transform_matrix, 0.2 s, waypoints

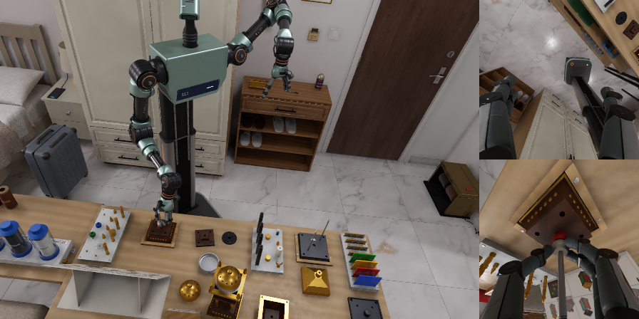R 372 -355 91, 7 -34 -94, 98 21 0, 17, tips 0 -18 145, 12 17 146, -12 17 147. L 314 327 581, 0 0 -100, 0 -100 0, 126, tips 0 75 145, 12 -74 147, -12 -74 147. Base. Camera 1280 -697 1377, -56 49 -67, 59 80 9
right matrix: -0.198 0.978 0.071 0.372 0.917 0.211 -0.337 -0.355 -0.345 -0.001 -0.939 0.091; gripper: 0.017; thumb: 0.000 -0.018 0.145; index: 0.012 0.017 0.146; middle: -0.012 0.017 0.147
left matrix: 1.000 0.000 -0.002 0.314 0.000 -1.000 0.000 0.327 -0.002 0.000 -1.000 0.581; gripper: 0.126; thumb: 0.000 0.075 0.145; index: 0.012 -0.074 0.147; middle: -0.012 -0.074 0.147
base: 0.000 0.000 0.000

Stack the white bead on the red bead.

right matrix: -0.198 0.977 0.073 0.371 0.917 0.211 -0.337 -0.355 -0.345 0.001 -0.939 0.088; gripper: 0.003; thumb: 0.000 -0.017 0.145; index: 0.012 0.016 0.146; middle: -0.012 0.015 0.147
left matrix: 1.000 0.000 -0.001 0.314 0.000 -1.000 0.001 0.326 -0.001 -0.001 -1.000 0.581
